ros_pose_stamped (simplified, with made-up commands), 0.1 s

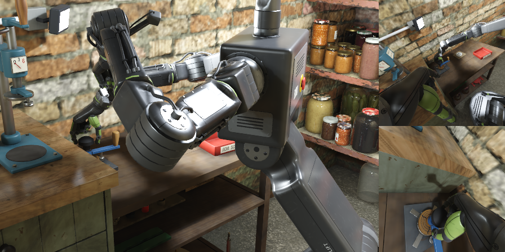R 627 -80 110, 0 -1 -100, 93 36 0, 38, tips 16 11 124, 15 83 126, 7 44 71, -9 40 61, -22 39 56. L 289 227 410, -20 -26 -95, -77 64 -1, 72, tips 15 12 123, 15 -106 124, 6 -44 74, -10 -40 66, -21 -39 60. Base. Camera -222 1167 750, 33 -87 -37, -93 -36 1
right_pose: {position: {x: 0.6272, y: -0.0805, z: 0.1102}, orientation: {x: 0.566, y: 0.824, z: -0.003, w: 0.001}}
right_gripper: {position: 0.0376}
right_thumb: {thumb_x: 0.0156, thumb_y: 0.0109, thumb_z: 0.1245}
right_index: {index_x: 0.0151, index_y: 0.0831, index_z: 0.1256}
right_middle: {middle_x: 0.0065, middle_y: 0.0437, middle_z: 0.0708}
right_ring: {ring_x: -0.0094, ring_y: 0.0396, ring_z: 0.0610}
right_little: {little_x: -0.0216, little_y: 0.0391, little_z: 0.0560}
left_pose: {position: {x: 0.2886, y: 0.2269, z: 0.4095}, orientation: {x: 0.420, y: -0.892, z: 0.075, w: 0.146}}
left_gripper: {position: 0.0719}
left_thumb: {thumb_x: 0.0151, thumb_y: 0.0123, thumb_z: 0.1230}
left_index: {index_x: 0.0154, index_y: -0.1055, index_z: 0.1238}
left_middle: {middle_x: 0.0063, middle_y: -0.0438, middle_z: 0.0744}
left_ring: {ring_x: -0.0100, ring_y: -0.0402, ring_z: 0.0664}
left_little: {little_x: -0.0209, little_y: -0.0394, little_z: 0.0599}
base: {forward: 0.0000, left: 0.0000, turn_left: 0.000}

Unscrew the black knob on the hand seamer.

right_pose: {position: {x: 0.6289, y: -0.0803, z: 0.1105}, orientation: {x: 0.718, y: 0.696, z: 0.001, w: -0.001}}
right_gripper: {position: 0.0375}
right_thumb: {thumb_x: 0.0163, thumb_y: 0.0115, thumb_z: 0.1244}
right_middle: {middle_x: 0.0065, middle_y: 0.0437, middle_z: 0.0737}
right_ring: {ring_x: -0.0095, ring_y: 0.0391, ring_z: 0.0627}
right_little: {little_x: -0.0210, little_y: 0.0391, little_z: 0.0582}
left_pose: {position: {x: 0.2886, y: 0.2266, z: 0.4096}, orientation: {x: 0.420, y: -0.892, z: 0.075, w: 0.146}}
left_thumb: {thumb_x: 0.0150, thumb_y: 0.0119, thumb_z: 0.1231}
left_index: {index_x: 0.0157, index_y: -0.1056, index_z: 0.1242}
left_middle: {middle_x: 0.0063, middle_y: -0.0436, middle_z: 0.0751}
left_ring: {ring_x: -0.0101, ring_y: -0.0402, ring_z: 0.0663}
left_little: {little_x: -0.0206, little_y: -0.0395, little_z: 0.0599}
base: {forward: 0.0000, left: 0.0001, turn_left: 0.000}
